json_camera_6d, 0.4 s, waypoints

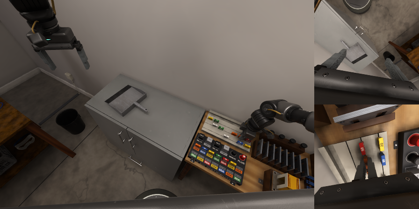R 508 194 823, 0 62 79, -51 68 -53, 8. L -314 -140 488, 0 62 79, -100 4 -3, 110. Base. Camera 806, 0 -62 -79
{"right": {"position": [0.508, 0.194, 0.823], "rotation": [0.863, 0.399, -0.311, -0.506, 0.677, -0.534], "gripper": 0.008}, "left": {"position": [-0.314, -0.140, 0.488], "rotation": [0.052, 0.786, -0.616, -0.999, 0.041, -0.032], "gripper": 0.110}, "base": [0.000, 0.000, 0.000]}

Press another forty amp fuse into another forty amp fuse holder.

{"right": {"position": [0.502, 0.183, 0.784], "rotation": [0.862, 0.399, -0.313, -0.507, 0.677, -0.533], "gripper": 0.000}, "left": {"position": [-0.314, -0.140, 0.489], "rotation": [0.052, 0.786, -0.616, -0.999, 0.041, -0.032], "gripper": 0.110}, "base": [0.000, 0.000, 0.000]}
